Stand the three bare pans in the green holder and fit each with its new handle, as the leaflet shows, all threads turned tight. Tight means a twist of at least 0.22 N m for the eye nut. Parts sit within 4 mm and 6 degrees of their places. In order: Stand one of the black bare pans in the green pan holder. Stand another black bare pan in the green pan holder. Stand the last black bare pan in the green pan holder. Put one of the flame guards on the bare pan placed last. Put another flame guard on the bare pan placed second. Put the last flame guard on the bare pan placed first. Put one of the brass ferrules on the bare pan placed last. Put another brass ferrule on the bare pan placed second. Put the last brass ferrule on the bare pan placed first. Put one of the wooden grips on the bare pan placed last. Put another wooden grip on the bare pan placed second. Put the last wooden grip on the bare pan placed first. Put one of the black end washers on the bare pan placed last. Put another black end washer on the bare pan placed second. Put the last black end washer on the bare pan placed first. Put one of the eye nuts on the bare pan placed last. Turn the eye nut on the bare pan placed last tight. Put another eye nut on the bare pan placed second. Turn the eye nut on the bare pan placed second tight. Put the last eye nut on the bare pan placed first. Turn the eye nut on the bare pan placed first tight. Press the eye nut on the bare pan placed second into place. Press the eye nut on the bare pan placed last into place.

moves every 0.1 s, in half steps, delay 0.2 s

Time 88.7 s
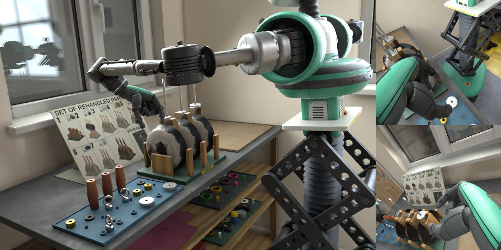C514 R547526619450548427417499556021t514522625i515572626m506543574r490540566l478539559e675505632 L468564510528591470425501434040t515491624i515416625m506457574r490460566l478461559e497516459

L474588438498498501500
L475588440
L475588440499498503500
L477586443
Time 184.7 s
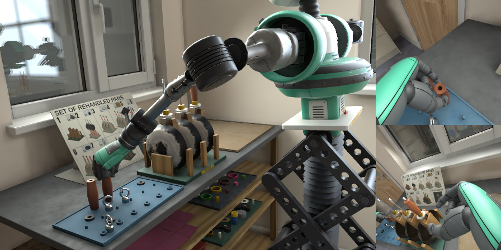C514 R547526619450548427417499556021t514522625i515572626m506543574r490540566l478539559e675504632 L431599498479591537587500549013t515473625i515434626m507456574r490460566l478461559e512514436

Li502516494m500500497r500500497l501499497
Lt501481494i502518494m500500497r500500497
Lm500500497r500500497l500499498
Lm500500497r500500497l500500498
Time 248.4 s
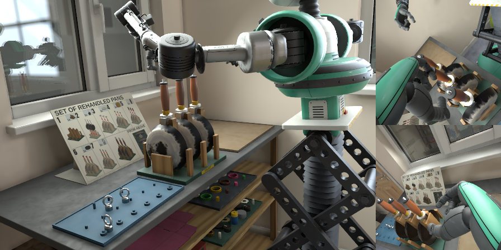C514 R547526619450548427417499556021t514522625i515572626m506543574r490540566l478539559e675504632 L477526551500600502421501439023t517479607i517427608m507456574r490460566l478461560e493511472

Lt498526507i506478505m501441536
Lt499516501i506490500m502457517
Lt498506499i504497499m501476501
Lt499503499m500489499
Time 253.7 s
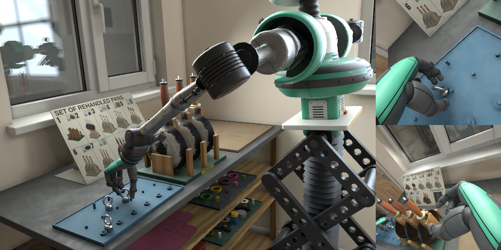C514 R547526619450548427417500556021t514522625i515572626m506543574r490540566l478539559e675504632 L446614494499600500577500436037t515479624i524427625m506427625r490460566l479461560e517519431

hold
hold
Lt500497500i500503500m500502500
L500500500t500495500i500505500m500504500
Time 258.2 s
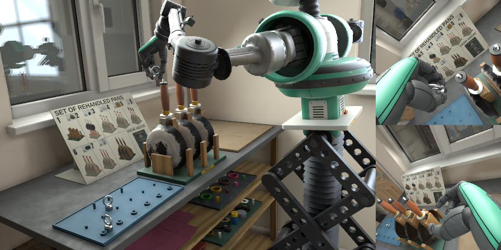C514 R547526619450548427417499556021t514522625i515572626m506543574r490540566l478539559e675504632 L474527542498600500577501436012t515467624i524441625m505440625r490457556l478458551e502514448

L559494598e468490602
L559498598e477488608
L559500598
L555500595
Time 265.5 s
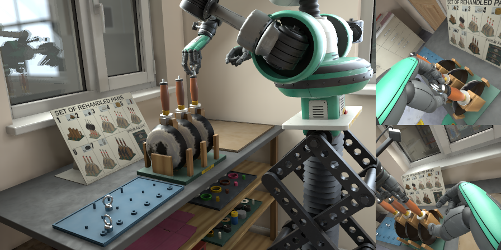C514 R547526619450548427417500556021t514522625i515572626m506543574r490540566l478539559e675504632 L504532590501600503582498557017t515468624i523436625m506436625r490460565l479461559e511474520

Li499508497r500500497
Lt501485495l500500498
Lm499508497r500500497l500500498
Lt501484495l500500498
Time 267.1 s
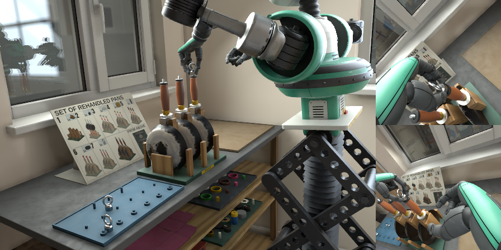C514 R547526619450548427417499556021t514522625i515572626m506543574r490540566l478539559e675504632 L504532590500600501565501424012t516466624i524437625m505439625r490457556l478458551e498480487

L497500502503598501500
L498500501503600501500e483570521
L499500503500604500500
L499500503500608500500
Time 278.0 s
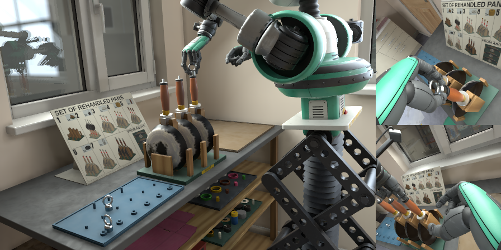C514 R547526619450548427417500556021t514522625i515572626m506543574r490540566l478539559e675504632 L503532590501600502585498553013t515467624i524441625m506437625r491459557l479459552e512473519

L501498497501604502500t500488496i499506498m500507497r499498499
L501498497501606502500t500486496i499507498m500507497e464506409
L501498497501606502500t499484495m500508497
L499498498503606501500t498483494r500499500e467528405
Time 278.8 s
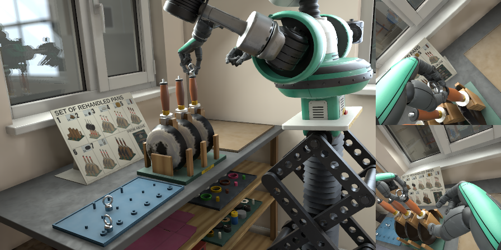C514 R547526619450548427417500556021t514522625i515572626m506543574r490540566l478539559e675505632 L504532590501600501570500429010t517465624i524443624m506437625r490457556l478458551e500476490

L497498499501602502500
L497498502503602501500e477574498
L497498502503604501500
L498498501502606499500t496485494
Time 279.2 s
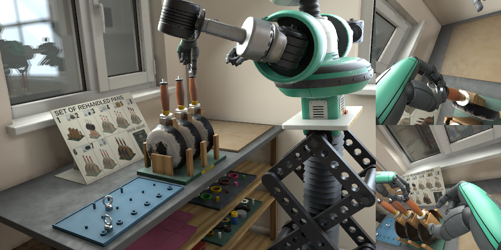C514 R547526619450548427417499556021t514522625i515572626m506543574r490540566l478539559e675504632 L504532590500600501504501400010t517465624i524444624m506437625r490457556l478458551e496487481

L499498503502606499500
L499498503503606501500
L501496504501608502500e511514593
L502496503500608500500t497487496i499503499m500508497
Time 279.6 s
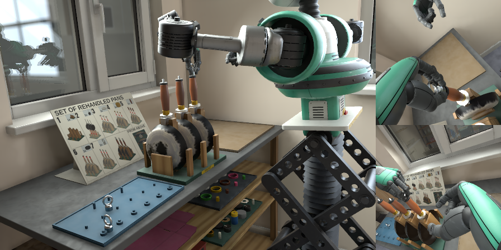C514 R547526619450548427417499556021t514522625i515572626m506543574r490540566l478539559e675505632 L503532590500600502435502424010t516466624i524444624m506437625r490457556l478458551e493500489

L502496503500606500500t499495499i499501500m500504499
L503498501500604500500t500501500i500499500m500500499e538492606
L503496501498574501500m500499500
L503496501498530501500t500501500i500498500m500498500
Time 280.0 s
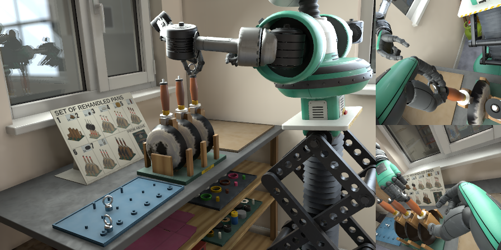C514 R547526619450548427417500556021t514522625i515572626m506543574r490540566l478539559e675505632 L503532590501600503400501491012t517466624i523443625m506437625r490457556l478458551e496502510

L502500499498472501500t499501500i500497500m500498500
L501500497499426498500t499504499i500495500m500496500
L499500496499402498500t498505499i500493500r500501502l500500503e465504401
L501498497499394498500t499504500i500493501m500499500r500502506l500501504
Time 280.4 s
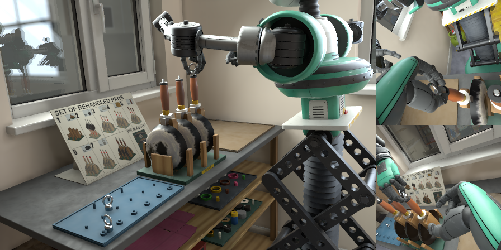C514 R547526619450547427417500556021t514522625i515572626m506543574r490540566l478539559e675504632 L503532591500600502400500498017t517469624i524441624m506434625r490457556l478458551e499501517

L502498499499394496500r500501504l501502506e482490395
L503498501501394494500r500503504l500502503
L500498500501394497500i500499500r500502504l500501502
L502500499501394497500l500500502e508460428
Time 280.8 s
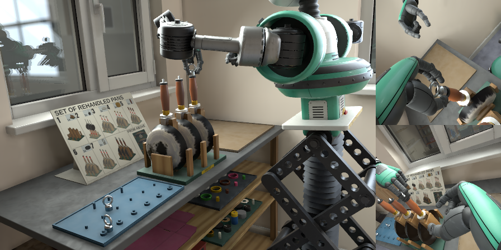C514 R547526619450548427417499556021t514522625i515572626m506543574r490540566l478539559e675504632 L503532590500600501428501430026t516474624i524433625m506432625r490459561l478460556e493501496

L502500499501394497500
L503498501501396497500t499501500r500499501
L501500502501398497500r500499501l501500501
L501498502500396500500r500499501e519440519
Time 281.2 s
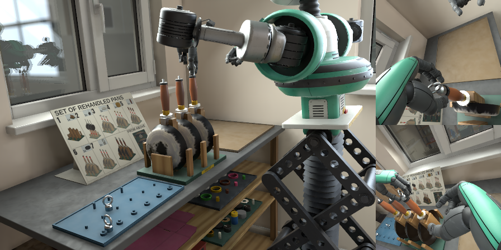C514 R547526619450548427417499556021t514522625i515572626m506543574r490540566l478539559e675504632 L503532590501600501496501400026t516474624i524433625m506432625r490461564l478460558e494493482

L501500502499394498500l500501501
L500500500499392498500r500500501l500501501
L498498501497394499500e527450578
L498498501497394499500
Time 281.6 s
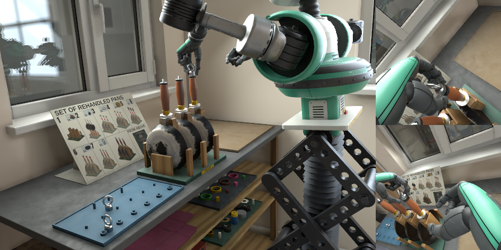C514 R547526619450548427417500556021t514522625i515572626m506543574r490540566l478539559e675504632 L504532590502600502565500424027t515474624i524432625m506432625r490460566l478461559e497482485

L500498500497394499500
L501498502497392499500e537480598
L501500502497392499500t500496500i500504500m500504500
L502500499497396499500
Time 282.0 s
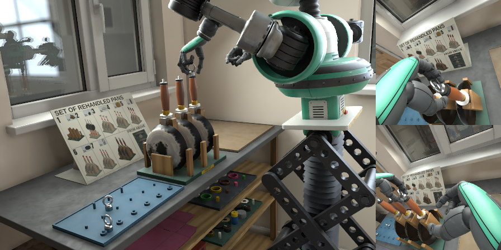C514 R547526619450548427417499556021t514522625i515572626m506543574r490540566l478539559e675504632 L503532590502600503600499490027t515475624i524432625m506432625r490460566l479461560e503475501

L502500499497426499500t500499500i500501500m500501500e528504561
L502500499497466499500t501496499i500501499m500501499r500500499l500500499
Lt501490498i499504499m500503499r500500497l501500497
Lt501485496i499508498m500507498
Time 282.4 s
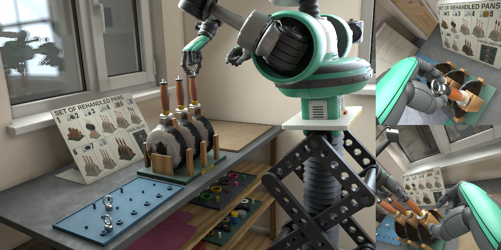C514 R547527619450548427417500556021t514522625i515572626m506543574r490540566l478539559e675504632 L503532590500600503587498550022t515472624i524435625m506435625r490460566l478461560e510474517

Lr500500497l501499497
Lr500500497l501500497
Lt501488496i499508498m500506498r500500497l500500498
Lt501491497i499507498m500505498r500500497l500500498
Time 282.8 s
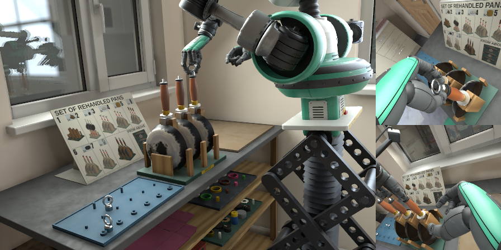C514 R547526619450548427417499556021t514522625i515572626m506543574r490540566l478539559e675505632 L503532590500600503586498551015t515467623i524436625m506438624r490460563l479460556e511474518

Lr500499497l500500498
Lt501490497l500499498
Li499506499r500499498l500499498
L500498500500530500500
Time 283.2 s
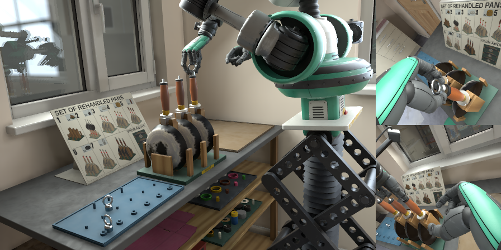C514 R547526619450548427417500556021t514522625i515572626m506543574r490540566l478539559e675505632 L503532590500600503586498551015t515467623i524437625m507438624r490460559l479460553e511474518

L500500500501570502500
L499500498501596502500r499499499l500499499
L501500497501604502500t500488497i499507498e467502412
L501500497501606502500t500486495i498508497m499505498r500499499
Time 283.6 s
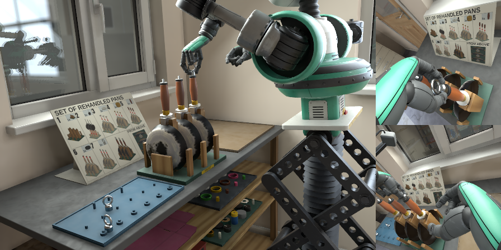C514 R547526619450547427417500556021t514522625i515572626m506543574r490540566l478539559e675505632 L503532590501600503598499521014t516467623i524437625m506438624r490459557l478459552e508474514

L500500500502606503500t500485495i498509497m499506498r500498499e468524406
L500500500502606503500t500485495
L500500500501606502500
L499500498501604502500e478550433
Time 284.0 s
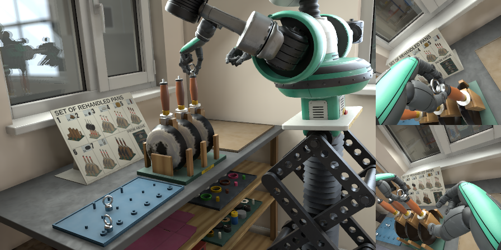C514 R547526619450548427417499556021t514522625i515572626m506543574r490540566l478539559e675504632 L504532590500600502585501447013t517466623i524437625m505439624r490457556l478458551e501476496

L499500498503602501500
L499500498503600501500
L500500500503600501500e486548493
L498500501501602502500t499485495
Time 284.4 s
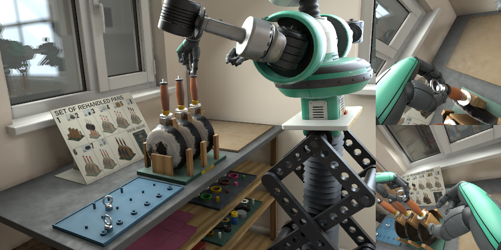C514 R547526619450548427417499556021t514522625i515572626m506543574r490540566l478539559e675504632 L504532590500600502526502403013t517466623i524437625m505439624r490457556l478458551e496486482

L498500501501604502500
L501500502500606500500
L501500502500606500500
L503500501501606502500e506518589
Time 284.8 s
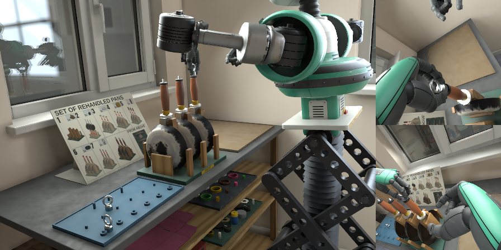C514 R547526619450548427417499556021t514522625i515572626m506543574r490540566l478539559e675504632 L503532590499600502454502411013t516466623i524437625m505439624r490457556l478458551e493496485

L502500499501606502500
L502500499501606502500t499493498i499505499m500503499
L503500501499606503500t501500500i500499500m500501500e536490607
L503500501499582503500t500501500m500499500
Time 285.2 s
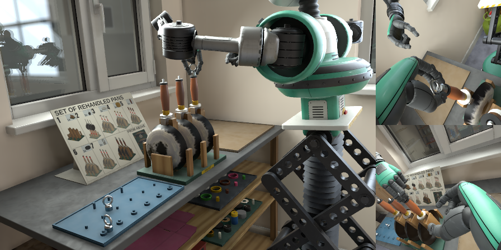C514 R547526619450548427417500556021t514522625i515572626m506543574r490540566l478539559e675504632 L503532590501600503405502467013t516466623i524437625m505439624r490457556l478458551e494502502

L502498499499542503500t500501500i500498500m500498500
L501500497499490503500t499501500i500498500m500497500
L499500496498438501500t499502500i500497500m500497500
L498500497497406499500t499502499i500498500e467502409
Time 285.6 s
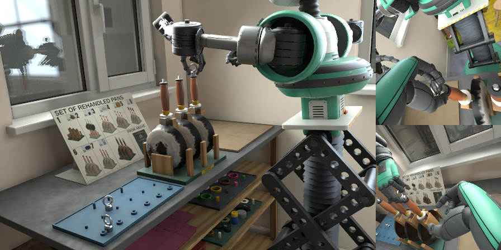C514 R547526619450547427417500556021t514522625i515572626m506543574r490540566l478539559e675504632 L504532591501600504401501513018t517469624i524436625m505437624r490457556l478458551e500501518

L498500497498394497500
L500498500501392497500t500502500m501498500r500500503l501502503
L502500499501392497500t500502501e488486398
L502498499501392497500r500500503
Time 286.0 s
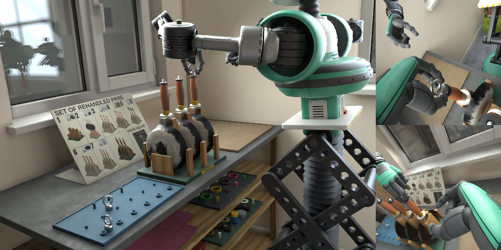C514 R547526619450548427417500556021t514522625i515572626m506543574r490540566l478539559e675504632 L503532590500600502414501450022t516471623i524433625m505435624r490457556l478459551e494501503

L500498500501392497500l500500503
L500496500501394497500t500501500i500499500m500499501r500500502l500500503e513448446
L500498500501396497500r500503504l500500504
L503498501502398499500l501501502
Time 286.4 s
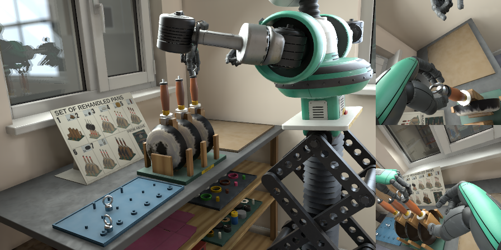C514 R547526619450548427417500556021t514522625i515572626m506543574r490540566l478539559e675505632 L503532590500600501473501404025t516473624i524433625m506433624r490457560l479460555e493497485

L503500501502400499500r500500502l500500502
L501498502500398500500r500500502e521442536
L498500501499396498500r500500502l500500501
L498498501499394498500e529446574
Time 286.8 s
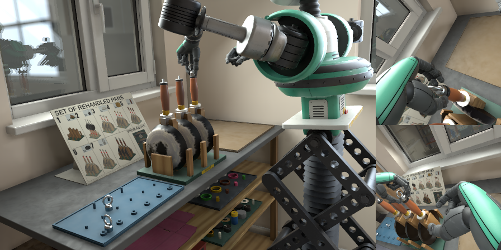C514 R547526619450548427417499556021t514522625i515572626m506543574r490540566l478539559e675504632 L504532590501600502544501410027t515474624i524432625m506432625r490459563l478461558e496485482

L499496503500392500500r500500501
L500498500498392501500
L500500500497394499500e536476596
L500498500496394498500t500497500i500504500m500504500
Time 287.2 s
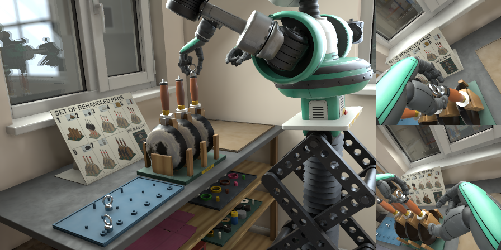C514 R547526619450548427417499556021t514522625i515572626m506543574r490540566l478539559e675505632 L503532590501600503594500466027t515474624i524432625m506432625r490459565l478461559e502475495

L500498500496394498500i500501500m500502500
L502500499497410499500t499500500e531508573
L500500500498448501500t500499500i500501500m500501500
Lt500492498i500505499m500505498r500500499l501500499
